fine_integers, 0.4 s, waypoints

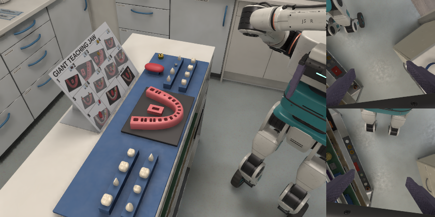R 372 23 302, 0 0 -100, 0 100 0, 128. L 337 430 290, 0 0 -100, 0 100 0, 128. Base. Camera 1034 107 799, -49 -52 -70, -73 68 0
37166,2333,30224,-9,31412,-22,12800,33673,43026,29038,-2,31401,-19,12800,0,0,0

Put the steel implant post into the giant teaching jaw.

37219,2284,30222,0,31415,-1,12800,33704,42985,29052,-4,31413,0,12800,1432,-8,-527
